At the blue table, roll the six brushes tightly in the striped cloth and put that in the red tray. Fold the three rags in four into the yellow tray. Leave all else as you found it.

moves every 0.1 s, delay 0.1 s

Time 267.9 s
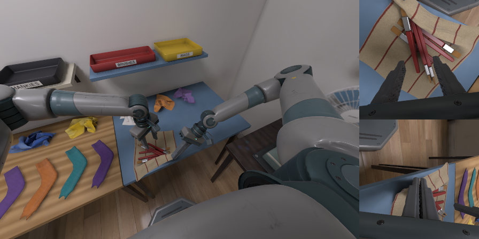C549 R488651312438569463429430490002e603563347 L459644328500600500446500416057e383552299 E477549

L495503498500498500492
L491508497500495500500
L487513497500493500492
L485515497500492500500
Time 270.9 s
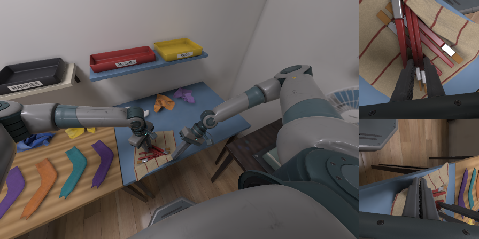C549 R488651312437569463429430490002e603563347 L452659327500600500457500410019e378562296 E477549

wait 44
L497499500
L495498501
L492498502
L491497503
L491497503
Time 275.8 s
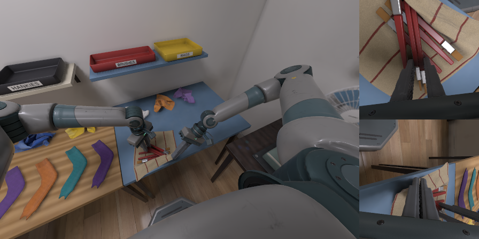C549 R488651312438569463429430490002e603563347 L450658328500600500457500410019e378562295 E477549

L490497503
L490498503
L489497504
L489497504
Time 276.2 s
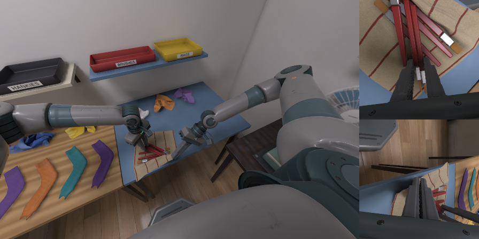C549 R488651312437569463429430490002e603563347 L447658329500600500457500410019e376561294 E477549

L489497504
L489497504
L490497504
L491498503
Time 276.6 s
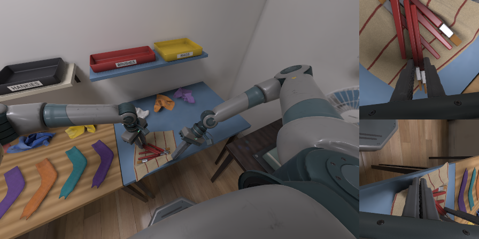C549 R488651312437569463429430490002e603563347 L443657331500600500457500410019e373560293 E477549

L493498502e497496498
hold
hold
hold
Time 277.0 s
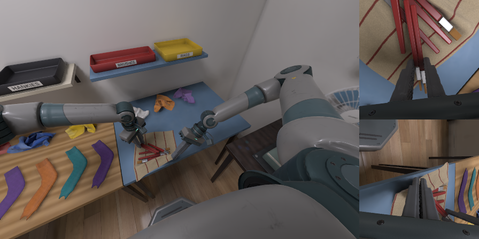C549 R488651312438569463429430490002e603563347 L441657332500600500457500410019e372559292 E477549

hold
hold
hold
hold
hold
hold
hold
L499499499
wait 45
L500498499501500500500
L501495502502497501500
L502490506504494501500
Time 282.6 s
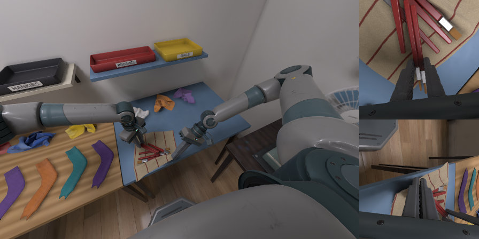C549 R488651312438569463429430490002e603563347 L441657333500600500457500410019e372559292 E477549

L503485510506490502500
L503483512507489502500
L504485512508488502500
L504488511508488502500
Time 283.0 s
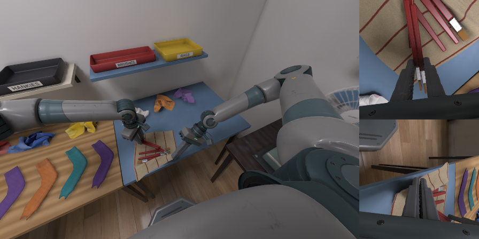C549 R488651312438569463429430490002e603563347 L442652336497600507468506405019e373557293 E477549

L505492510509488501500
L506496509509489500500
L508499509510489499500
L509500508511489498500
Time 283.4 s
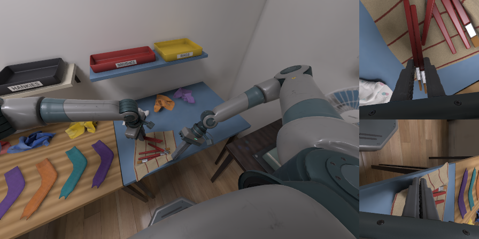C549 R488651312437569463429430490002e603563347 L444650341494598517482516403019e375556294 E477549

L509500509512489497500
L509501509513489497500
L509501508513490496500
L508501508514490496500
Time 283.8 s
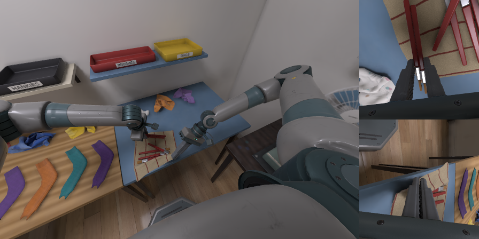C549 R488651312438569463429430490002e603563347 L447650344494595531497531405019e376559294 E477549

L507502507514491496500e501515499
L506503507514493496500e501518498
L505503506515495497500e500519497
L503504505515497498500e499523495
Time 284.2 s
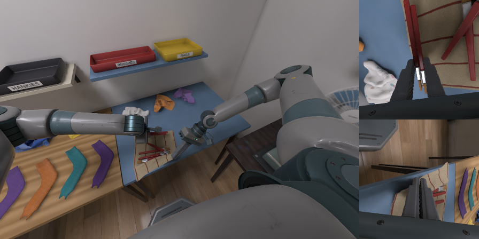C549 R488651312438569463429430490002e603563347 L450651347494588546508547412019e376565294 E477549

L501507503517498500500e499527494
L500513501518499501500
L499516500519500502500
L499516500517500502500
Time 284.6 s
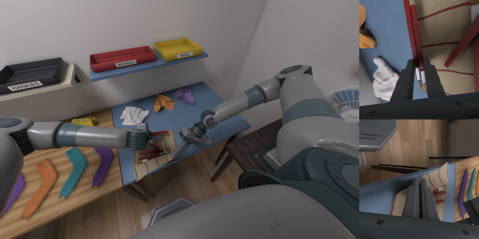C549 R488651312437569463429430490002e603563347 L451654349493577564510564424019e376574292 E477549

L500510499511500502500
L500504499505500501500
hold
hold
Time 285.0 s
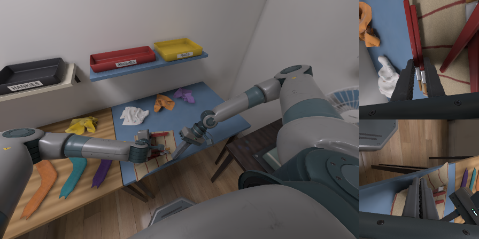C549 R488651312438569463429430490002e603563347 L451658349492568573509573433019e377584290 E477549

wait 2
L500499499500500500507
L500498500
L500498501500500500511
L499497501
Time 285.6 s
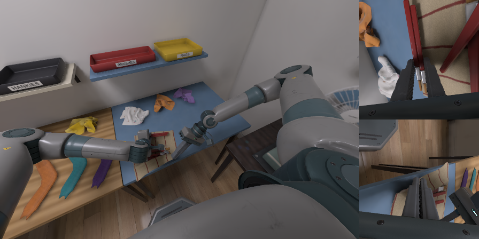C549 R488651312438569463429430490002e603563347 L451658349492568573509573432030e377584290 E477549

L499496500
L499495498
L500494495
L501493491
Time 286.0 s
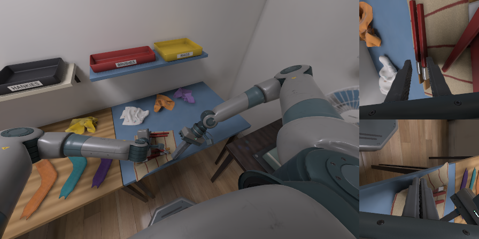C549 R488651312437569463429430490002e603563347 L450657349492568573509573432030e377583290 E477549

L501491489500500500503
L501488488498500499500
L501485488495500499500e497484503
L501483488491500499500
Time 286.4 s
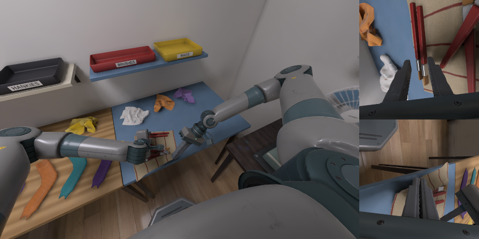C549 R488651312437569463429430490002e603563347 L451654346492569572509572431033e376582290 E477549

L501481487489500499500
L501482488489500498500
L501485490490500498500
L500491493493500499500
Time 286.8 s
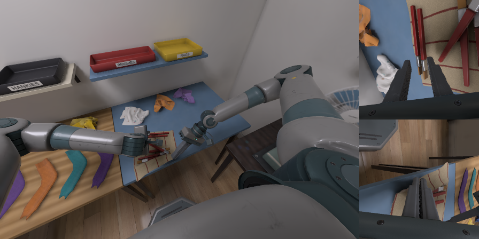C549 R488651312437569463429430490002e603563347 L451648342494578562510562423033e375574291 E477549

hold
hold
L500499499
hold
L500499500500500500504
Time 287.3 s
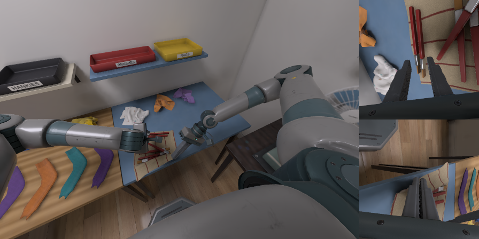C549 R488651312438569463429430490002e603563347 L452646341494581558511559420033e374570292 E477549

L500501503496501500500
L501502506491501500505
L502503510485502499500
L503504512482502499504
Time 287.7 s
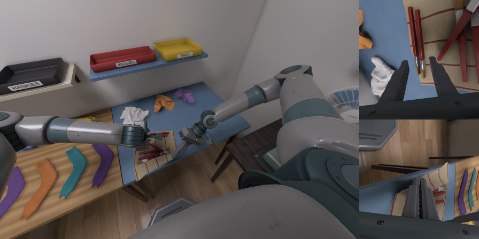C549 R488651312438569463429430490002e603563347 L452647343494585553510553416042e375569293 E477549

L503504513481503498500
L504504513480503498504
L504504511481502498500
L505505509481501498500e520493514
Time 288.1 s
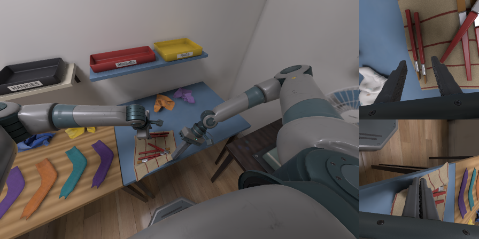C549 R488651312438569463429430490002e603563347 L453649348497595530507531405050e378563296 E477549

L506508506482501498500
L506511504483500499500
L505514501486500499500
L504516500489500499500
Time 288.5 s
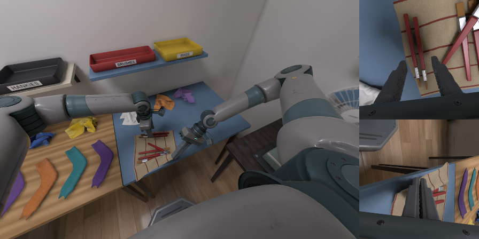C549 R488650312437569463429430490002e603563346 L455652350499600508507508401050e385562300 E477549

L502517499493500499500
L501518499
L500516499
L500512498
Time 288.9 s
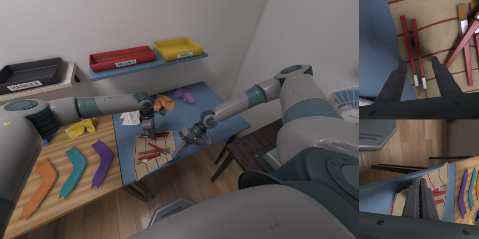C549 R488650312438569463429430490002e603563346 L456659350500600499507499400050e390567302 E477549

L499507497
hold
L500500497
L500499496
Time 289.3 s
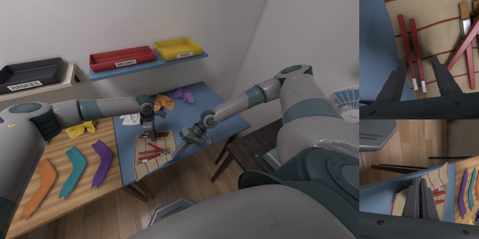C549 R488650312437569463429430490002e603563346 L456661350500600500507500400050e390569302 E477549

L500498494
L500497494
L500496494
L500495495
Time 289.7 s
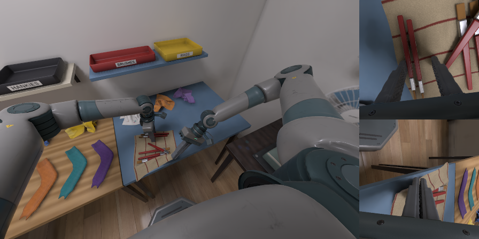C549 R488650312437569463429430490002e603563346 L456661348500600500507500400050e390569302 E477549

L500495494
L501495493
L501495493
L500496494
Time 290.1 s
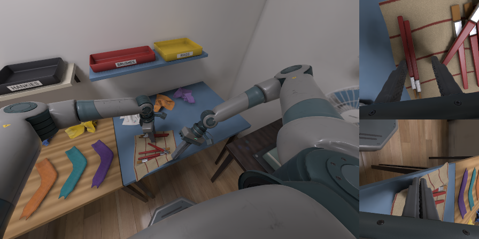C549 R488650312437569463429430490002e603563346 L457660347500600500507500400050e389568301 E477549

hold
hold
L500499498
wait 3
L499497503500500500496
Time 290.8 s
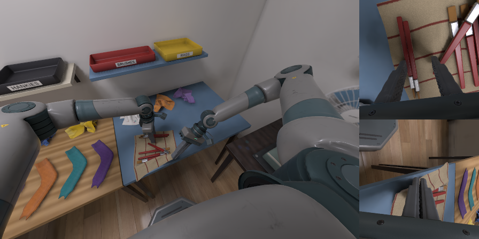C549 R488650312437569463429430490002e603563346 L457659345500600500507500400050e388567301 E477549

L498496507
L498496510501500500496
L498498509e505497503
L498499507500500500496
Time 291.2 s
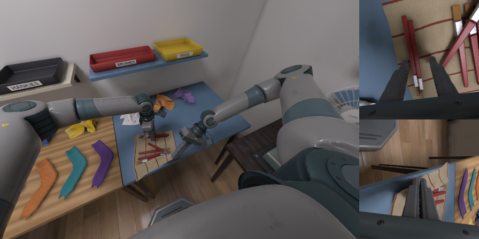C549 R488650312437569463429430490002e603563346 L456658348500600500507500400043e389567302 E477549

L499500505500500500500
L500501502500500500496
L500503500
L500503499500500500496
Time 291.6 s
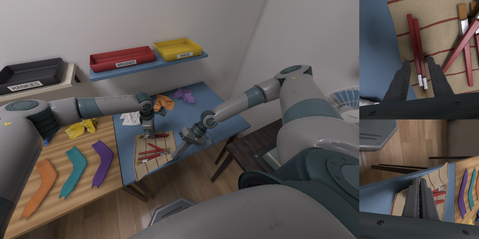C549 R488651312438569463429430490002e603563346 L456659350500600500507500400035e390567302 E477549

L500504499
hold
hold
hold
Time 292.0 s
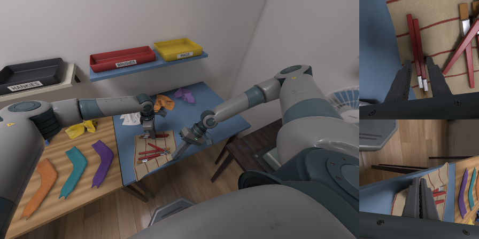C549 R488651312438569463429430490002e603563346 L456660350500600500507500400031e390568302 E477549

L500499499501500500496
hold
L499499499500500500496
hold
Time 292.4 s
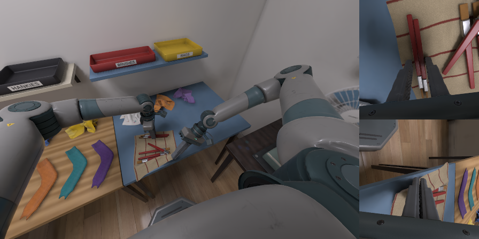C549 R488651312437569463429430490002e603563347 L456660350500600500507500400022e390568302 E477549

L500499499500500500496
hold
L500499498500500500496
hold
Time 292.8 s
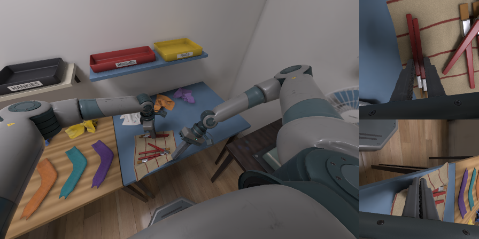C549 R488651312437569463429430490002e603563346 L456660350500600500507500400019e391568302 E477549

hold
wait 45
L499499499504500500500
L499498498508500500500
L499498498512500501500
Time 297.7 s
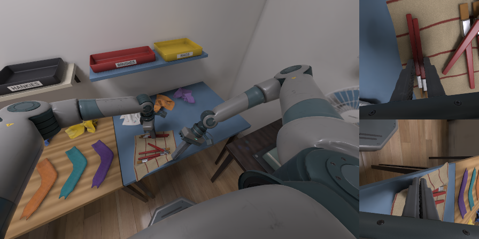C549 R488651312437569463429430490002e603563346 L456660350500600502507502400019e390568302 E477549

L500498497515500501500
L500498497516500501500
L500498497517500501500
L500497497517500501500
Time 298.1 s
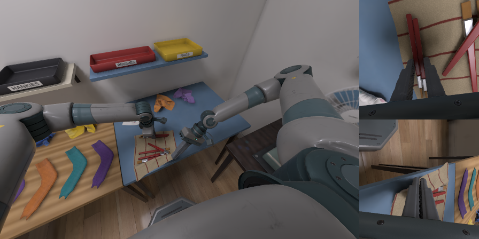C549 R488651312437569463429430490002e603563347 L456660350498598521507521402019e386567300 E477549

L500497497517500501500
L500498497517500501500
L500498497518500501500
L499498497519500502500e496515494
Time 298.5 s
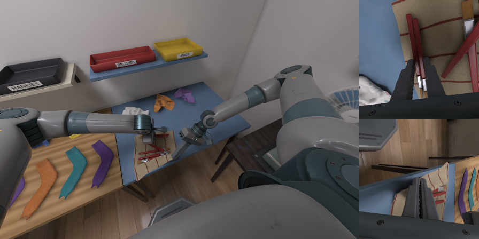C549 R488651312437569463429430490002e603563347 L456659349497591541507541409019e382570297 E477549

L500498496520500502500
L500498497519500502500
L500498497518500501500
L500498497515500501500
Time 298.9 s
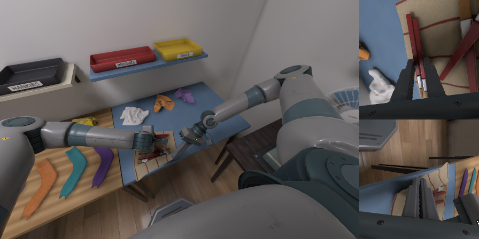C549 R488651312437569463429430490002e603563347 L456659348495579561506561421019e381576295 E477549

L500499497512500500500
L500499498508500500500
hold
hold
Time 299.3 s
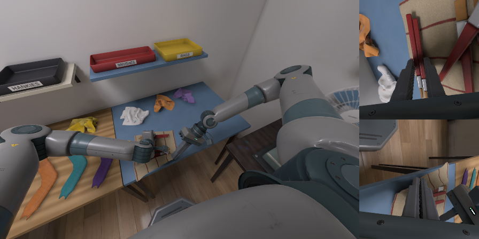C549 R488651312438569463429430490002e603563347 L457659348495570572505572431019e381583293 E477549

hold
hold
hold
hold
hold
hold
hold
hold
hold
hold
hold
hold
hold
hold
hold
hold
hold
hold
hold
hold
hold
hold
hold
hold
hold
hold
hold
L499499499500500500492
hold
hold
L500498499
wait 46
L499499499500500500509
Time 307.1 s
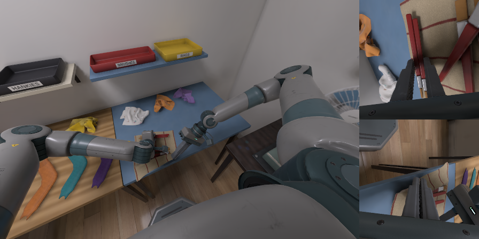C549 R488651312438569463429430490002e603563347 L457659348495570572505572431019e381583293 E477549

hold
L499499499500500500510
L500499498500500500504
L500500498500500500500
